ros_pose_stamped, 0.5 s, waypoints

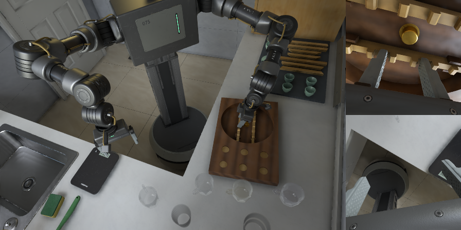R 549 -343 297, 0 0 -100, 0 -100 0, 110. L 496 216 42, -16 -22 -96, 82 -58 0, 49. Base. Camera 1067 -204 1010, -62 10 -78, 35 92 -16
right_pose: {position: {x: 0.5494, y: -0.3435, z: 0.2966}, orientation: {x: -1.000, y: 0.000, z: 0.000, w: 0.000}}
right_gripper: {position: 0.1100}
left_pose: {position: {x: 0.4959, y: 0.2162, z: 0.0418}, orientation: {x: 0.880, y: 0.454, z: -0.121, w: 0.062}}
left_gripper: {position: 0.0490}
base: {forward: 0.0000, left: 0.0000, turn_left: 0.000}

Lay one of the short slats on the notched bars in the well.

right_pose: {position: {x: 0.5495, y: -0.3435, z: 0.2965}, orientation: {x: -1.000, y: 0.000, z: 0.000, w: 0.000}}
left_pose: {position: {x: 0.4985, y: 0.2207, z: 0.0588}, orientation: {x: 0.880, y: 0.454, z: -0.121, w: 0.062}}
left_gripper: {position: 0.0501}
